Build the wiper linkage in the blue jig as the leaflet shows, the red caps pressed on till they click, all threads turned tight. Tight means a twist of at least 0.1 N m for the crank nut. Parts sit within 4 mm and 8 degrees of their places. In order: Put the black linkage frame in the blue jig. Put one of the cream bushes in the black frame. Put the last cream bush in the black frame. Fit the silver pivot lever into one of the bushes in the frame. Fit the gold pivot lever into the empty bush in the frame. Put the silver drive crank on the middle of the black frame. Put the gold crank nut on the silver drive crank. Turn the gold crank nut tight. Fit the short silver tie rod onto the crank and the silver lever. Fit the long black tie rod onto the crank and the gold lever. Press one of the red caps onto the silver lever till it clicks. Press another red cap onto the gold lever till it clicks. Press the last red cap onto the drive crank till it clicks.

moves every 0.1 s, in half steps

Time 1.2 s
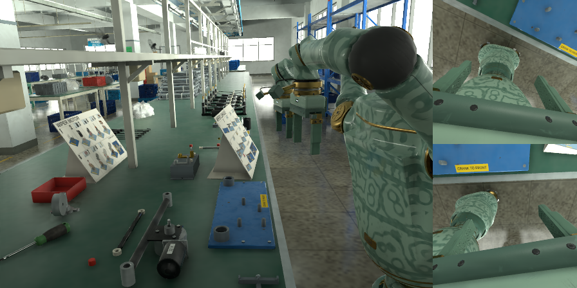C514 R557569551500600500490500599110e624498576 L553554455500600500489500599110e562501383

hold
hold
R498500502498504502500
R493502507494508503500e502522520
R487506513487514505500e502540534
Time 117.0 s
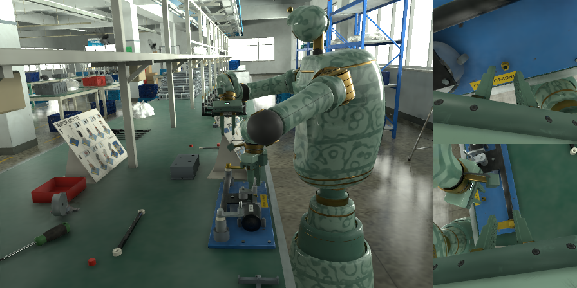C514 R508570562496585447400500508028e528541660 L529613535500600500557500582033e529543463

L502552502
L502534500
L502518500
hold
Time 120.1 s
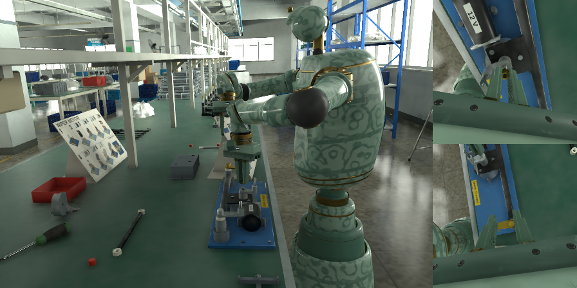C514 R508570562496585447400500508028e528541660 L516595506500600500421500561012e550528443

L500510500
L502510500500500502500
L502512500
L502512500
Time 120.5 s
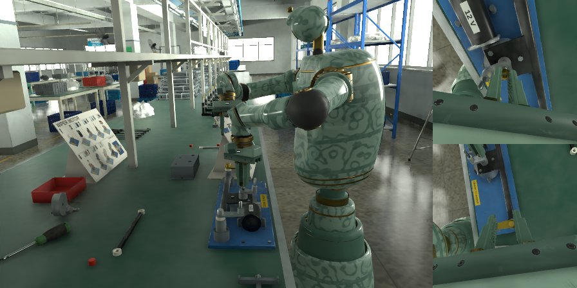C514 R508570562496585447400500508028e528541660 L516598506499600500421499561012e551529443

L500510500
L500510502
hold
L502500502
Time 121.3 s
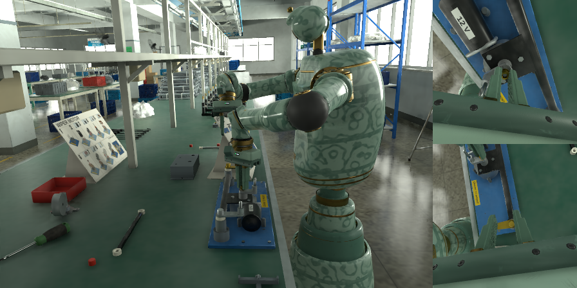C514 R508570562496585447400500508028e528541660 L516600505499600500436499577012e550530443

L502500502500614500500
L502500502500616500500
L502500502500616500500
L502500502500618500500e500500500
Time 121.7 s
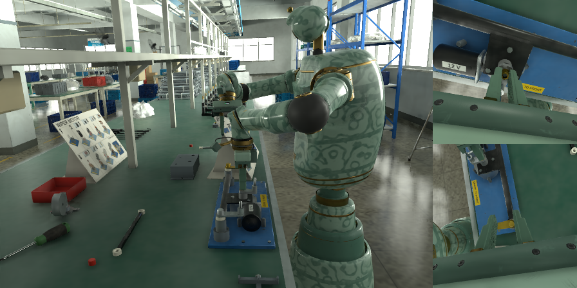C514 R508570562496585447400500508028e528541660 L516600505499600501515500599012e551531443

L502498502500616500500
L502498502500616500500
L502498500500616500500
L502498500500616502500
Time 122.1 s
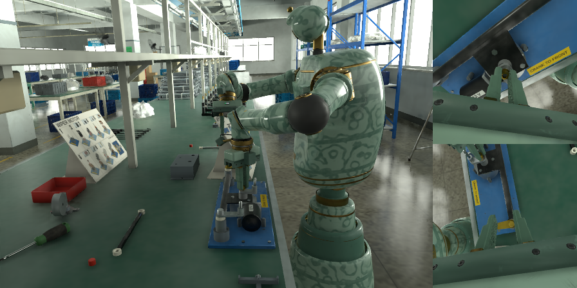C514 R507570562496585447400500508028e528541660 L516600505499600501584500554012e551531443

L500498500500614502500
L500498500500614500500
L500498500498616500500e498500500
L500500500500616502500
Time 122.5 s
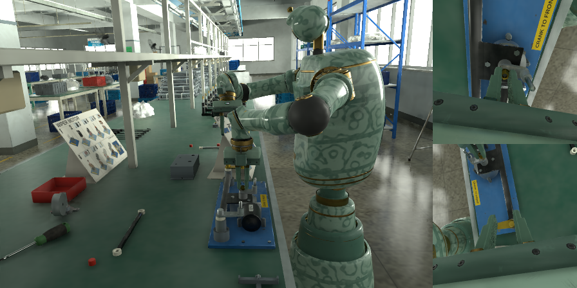C514 R508570562496585447400500508028e528541660 L516600506499600501596501472012e551532443

L500500500500614502500
L500500500500614502500
L500500500500616502500
L500500500498616502500
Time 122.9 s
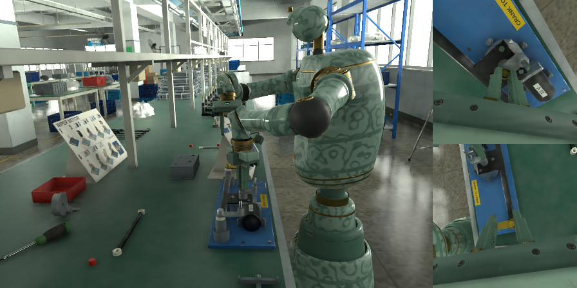C514 R508570562496585447400500508028e528541660 L517600505499600501544501410012e552533442

L500498500500616502500
L500498502500616500500e498498500
L500498502500614500500
L500498502500614502500
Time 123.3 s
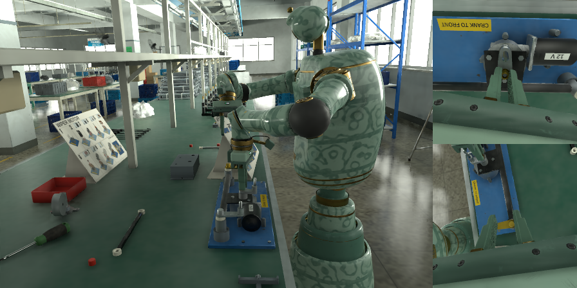C514 R508570562496585447400500508028e528541660 L517600505499600501461500408012e551534442

L500498502500614502500
L500498502500614500500
L500500502500614500500
L500500502500608500500
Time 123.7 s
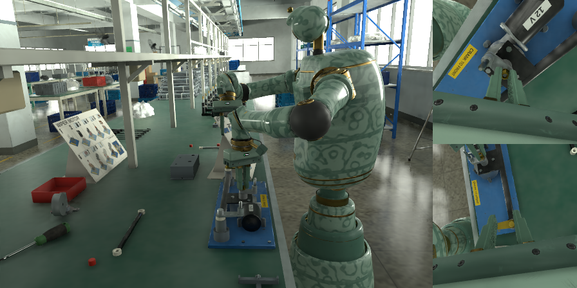C514 R508570562496585447400500508028e528541660 L516600505499600501406499467012e552535442

L500498502500570500500
hold
hold
hold
L500498502500500500510
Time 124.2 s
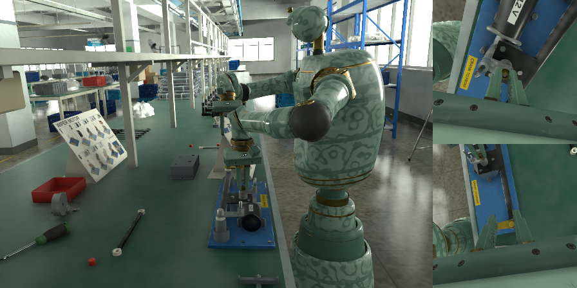C514 R508570562496585447400500508028e528541660 L516600505499600501401499487012e552535442

L500498502500500500509
hold
L502500500
L502500500500474500500
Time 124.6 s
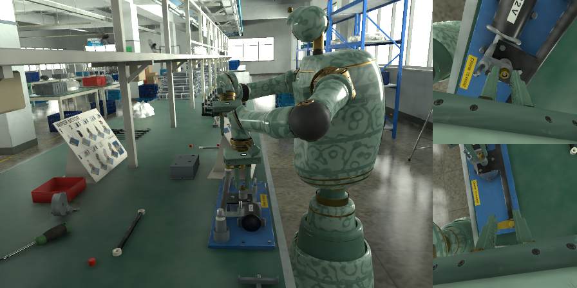C514 R508570562496585447400500508028e528541660 L516600506499600501401499487021e552535443

L502500500500426500500
L500500500500394500500e498490500
L500500500500382500500
L502498500500382500500
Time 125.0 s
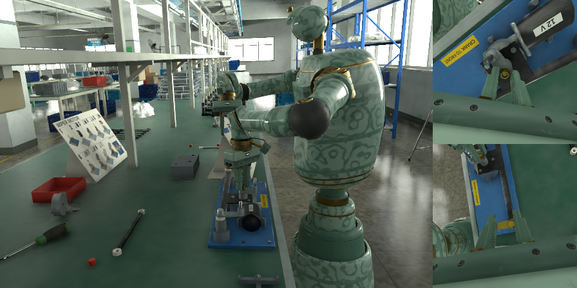C514 R508570562496585447400500508028e528541660 L516600506499600500430500429021e551534443

L502498500500382500500
L500498500500380500500
L500500500500380500500
L502500500500382500500
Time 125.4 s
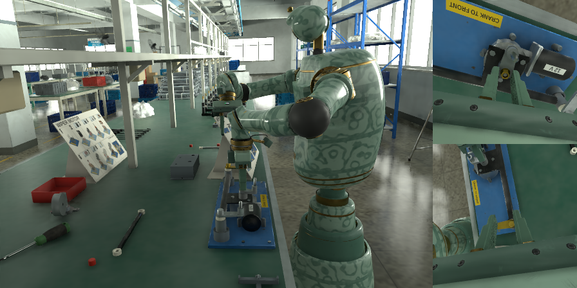C514 R508570562496585447400500508028e528541660 L516600506499600501510501401021e551534443

L502498500500382500500
L500498500500380500500
L500500500500382500500e498490498
L500500500500382500500
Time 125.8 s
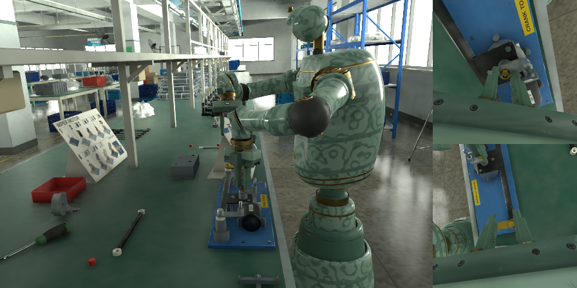C514 R508570562496585447400500508028e528541660 L516600506499600501582501443021e551533443

L502498500500380500500
L502498500500380500500
L502500500500382500500
L500500500500382500500
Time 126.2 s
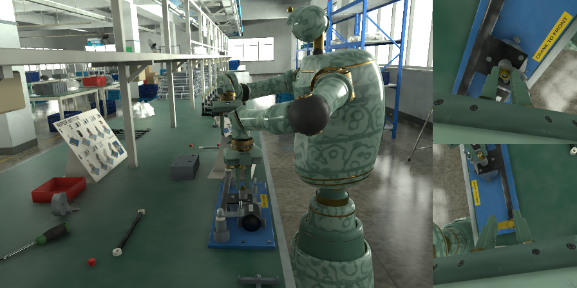C514 R508570562496585447400500508028e528541660 L516600506499600500596501527021e551532443

L500500500502382500500
L500498500502380500500
L502498500500380500500
L502498500500382500500e496490502
